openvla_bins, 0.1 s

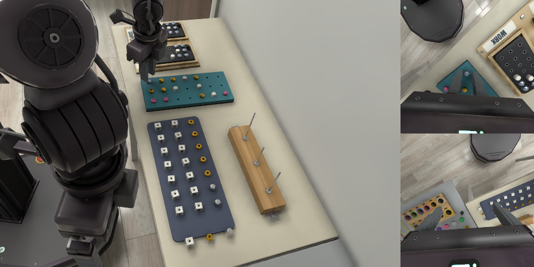R -128 112 442, -12 59 80, 9 -80 60, 110. L -144 -165 904, -12 59 80, 51 -66 56, 21. Base. Camera 693, 12 -59 -80

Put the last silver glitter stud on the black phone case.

128 128 128 128 128 128 255 127 132 133 128 128 128 50 128 128 128
